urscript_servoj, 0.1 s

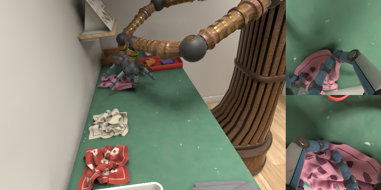R joints 26 85 -114 72 90 -61 -45, 813 -143 19, 8 3 -100, -5 100 3, 19, tips 0 -30 178, 140 0 161, -1 9 178, -140 0 161. L joints 30 71 -93 88 68 -78 -13, 751 54 54, 12 -10 -99, -29 95 -13, 0, tips 0 12 180, 146 0 157, 0 -5 172, -146 0 157. Torso joints 326. Base. Camera 705 1158 644, -1 -85 -52, -99 7 -10
servoj([0.4497, 1.4878, -1.9829, 1.2605, 1.5766, -1.0729, -0.7836]) # right
rq_move(230) # right
set_thumb([0.000, -0.030, 0.178]) # right
set_index([0.140, 0.000, 0.161]) # right
set_middle([-0.001, 0.009, 0.178]) # right
set_ring([-0.140, 0.000, 0.161]) # right
servoj([0.5172, 1.2450, -1.6289, 1.5283, 1.1908, -1.3563, -0.2278]) # left
rq_move(255) # left
set_thumb([0.000, 0.012, 0.180]) # left
set_index([0.146, 0.000, 0.157]) # left
set_middle([0.000, -0.005, 0.172]) # left
set_ring([-0.146, 0.000, 0.157]) # left
set_torso([0.326])
set_base([0.000, 0.000, 0.0000])

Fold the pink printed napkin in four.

servoj([0.4489, 1.4835, -1.9827, 1.2576, 1.5777, -1.0691, -0.7868]) # right
rq_move(234) # right
set_thumb([0.000, -0.025, 0.179]) # right
set_index([0.140, 0.000, 0.160]) # right
set_middle([0.000, 0.012, 0.179]) # right
servoj([0.5168, 1.2450, -1.6287, 1.5272, 1.1912, -1.3563, -0.2285]) # left
set_thumb([0.000, 0.003, 0.175]) # left
set_middle([0.000, 0.008, 0.163]) # left
set_base([0.000, 0.000, -0.0001])
